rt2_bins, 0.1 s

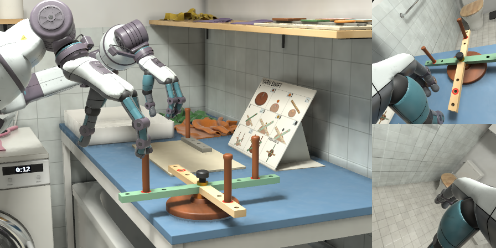R 640 -609 290, 1 0 -100, 87 -49 0, 119, tips 21 -14 152, 30 130 154, 6 130 155. L 699 60 236, 1 0 -100, -87 50 -1, 42, tips 21 -27 153, 33 -89 154, 9 -89 155. Camera 795 -1773 547, -1 98 -19, 100 1 -1

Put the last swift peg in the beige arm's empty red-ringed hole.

0 128 128 128 128 128 128 0 128 128 128 128 128 128 128 128 128 130 146 128 128 128 128 165 128 128 128 128 128 128 128 128 128
